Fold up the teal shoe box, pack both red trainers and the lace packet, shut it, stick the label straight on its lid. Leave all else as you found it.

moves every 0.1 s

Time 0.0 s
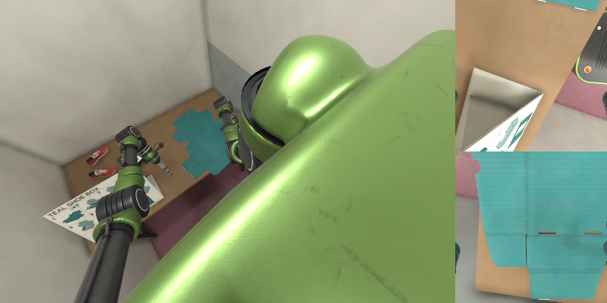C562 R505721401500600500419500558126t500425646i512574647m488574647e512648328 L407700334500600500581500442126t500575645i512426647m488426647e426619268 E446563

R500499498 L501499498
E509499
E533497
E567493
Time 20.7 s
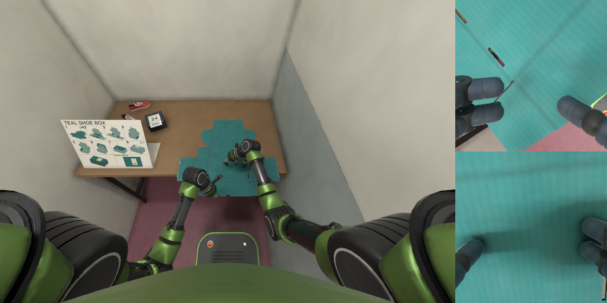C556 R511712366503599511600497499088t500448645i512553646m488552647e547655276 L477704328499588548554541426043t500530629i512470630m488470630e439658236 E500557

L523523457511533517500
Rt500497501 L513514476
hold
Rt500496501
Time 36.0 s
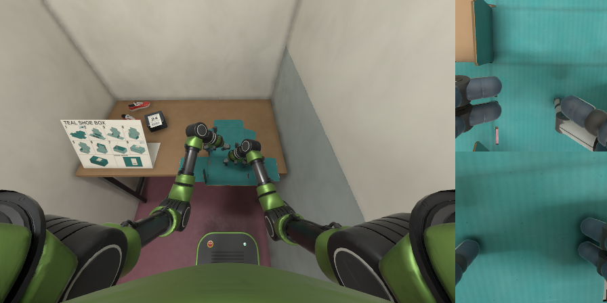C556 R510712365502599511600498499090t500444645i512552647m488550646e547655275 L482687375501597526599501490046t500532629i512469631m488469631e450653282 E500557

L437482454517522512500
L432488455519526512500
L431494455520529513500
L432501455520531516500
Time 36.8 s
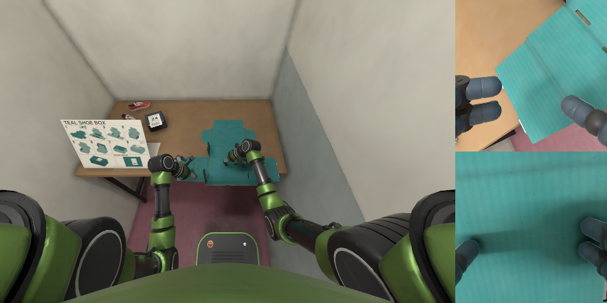C556 R511712366503599511600498499090t500444645i512552647m488551646e547655276 L444690350498576565565550443046t500532629i512469631m488469631e444659244 E500557

L464548466520537534500
L472550470519535535500
L486551477517531534500
L498550483515526532500
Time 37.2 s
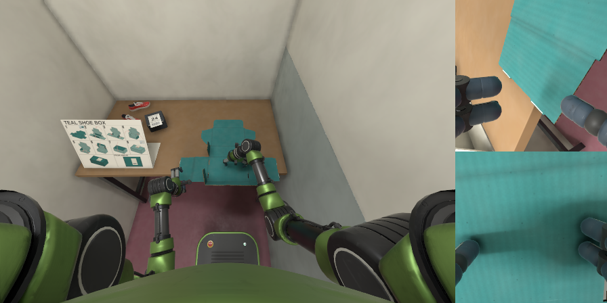C556 R511712366503599511600498499090t500444645i512552647m488551646e547655276 L435704342500560580520578441046t500532629i512469631m488469631e448656226 E500557

L504538489511518523500
L505523494506511514500
L503510497
hold
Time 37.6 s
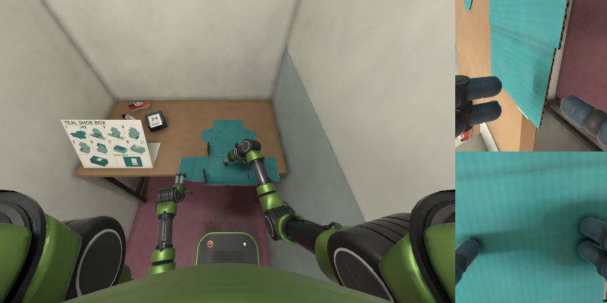C556 R511712366503599511600498499090t500444645i512552647m488551646e547655276 L437712340501555584500584445046t500532629i512469631m488469631e448654219 E500557

hold
hold
L500506502501500500500t500504505i500496504m500496504
L500511506502500500500t500507508i500494507m500494507
L501508514i500494507m500494507
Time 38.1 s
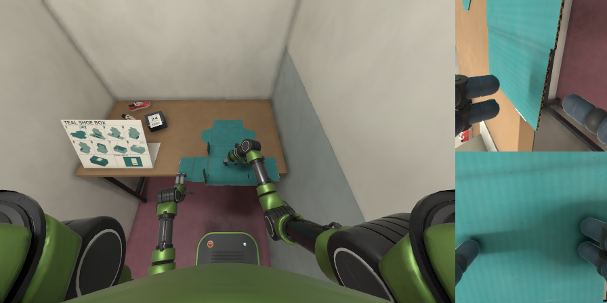C556 R511712366503599511600498499090t500444645i512552647m488551646e547655276 L437713341501554584500584446053t500536633i512465634m488465635e448654219 E500557

L501501522t500503504
L501494525
L500490522
L500486515
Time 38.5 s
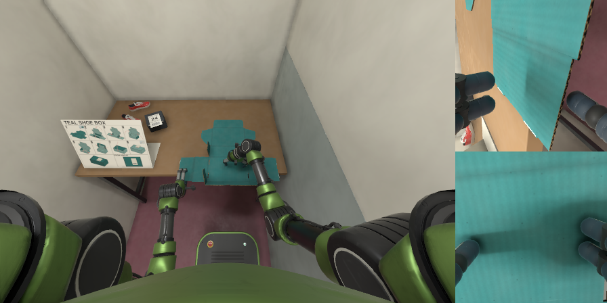C556 R511712366503599511600498499090t500444645i512552647m488551646e547655276 L437713347501553585500585447060t500539637i512462638m488462639e447656225 E500557

L500480508
L501473505
L503466505
L506460510
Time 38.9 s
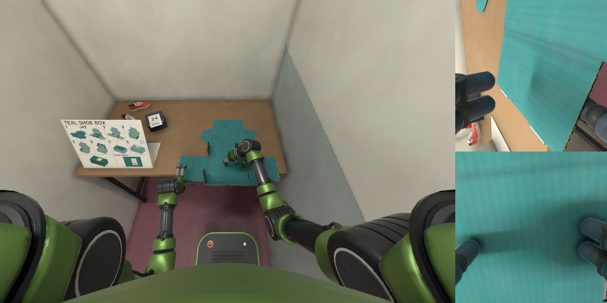C556 R511712366503599511600498499090t500444645i512552647m488551646e547655276 L437706350501553585500585447060t500539637i512462638m488462639e446656227 E500557

L511456515
L518454519500499498500
L524453521498498497500
L530456518496497496500
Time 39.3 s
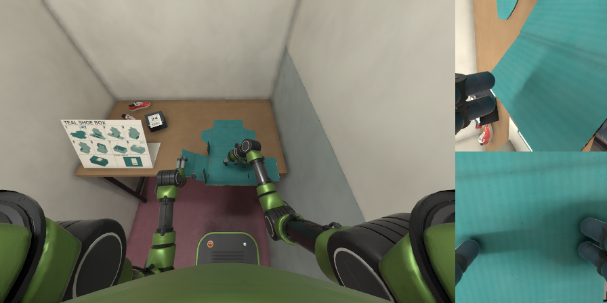C556 R511712366503599511600498499090t500444645i512552647m488551646e547655276 L441692355501554584501584446061t500540637i512462639m488462639e445658232 E500557

L534459516495497495500
L538465513494496494500t500498500
L542470511493495493500
L544478509491492489500
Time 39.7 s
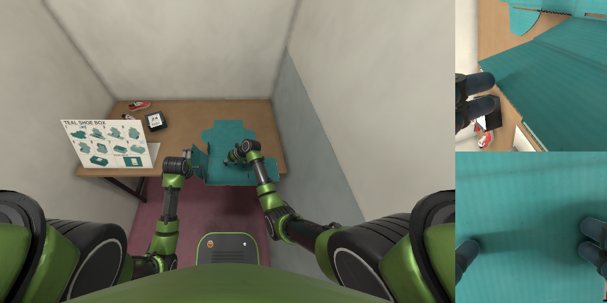C556 R511712366503599511600498499090t500444645i512552647m488551646e547655276 L452681359501558581508581442060t500539638i512462639m488462639e443659242 E500557

L544485508489489486500
L540493507488485481500
L534500507487480477500
L523506507484474473500
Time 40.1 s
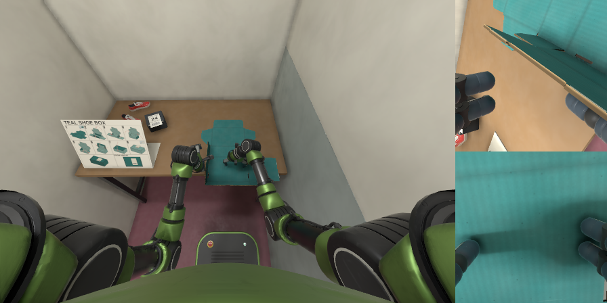C556 R511712366503599511600498499090t500444645i512552647m488551646e547655276 L465677361500567574530571436059t500538638i512462639m488462639e444659253 E500557

L514511508481469470500t500501500
L506515508477464467500
L501516507475462465500
L492507504479465470500
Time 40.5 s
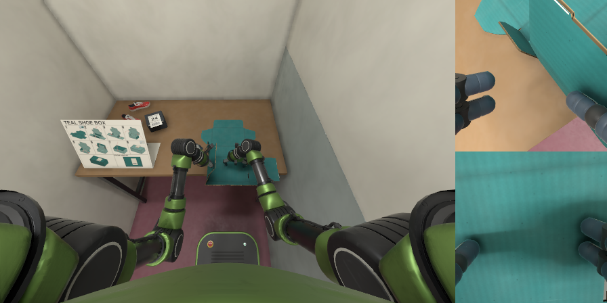C556 R511712366503599511600498499090t500444645i512552647m488551646e547655276 L468682363502582558571539442060t500539638i512462639m488462639e445658261 E500557

R502507497 L483496502484470477500
R502499497 L477485500488474484500
R502489497 L475479500489477488500
R502480498 L478474500488478491500
